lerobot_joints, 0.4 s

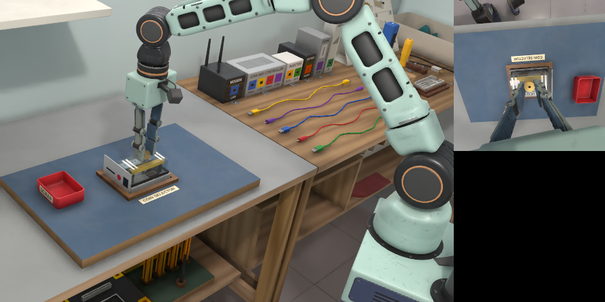R joints 8 39 19 80 -14 63 22, 602 41 112, 0 0 -100, 16 99 0, 24. Torso joints 286. Camera 83 977 757, 29 -81 -50, -90 -41 15
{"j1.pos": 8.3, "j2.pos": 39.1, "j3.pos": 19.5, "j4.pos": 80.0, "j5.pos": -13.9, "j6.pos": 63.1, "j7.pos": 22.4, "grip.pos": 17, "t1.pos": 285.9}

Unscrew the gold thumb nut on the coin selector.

{"j1.pos": 14.9, "j2.pos": 41.1, "j3.pos": 30.3, "j4.pos": 80.0, "j5.pos": -21.9, "j6.pos": 64.1, "j7.pos": -23.3, "grip.pos": 0, "t1.pos": 285.4}
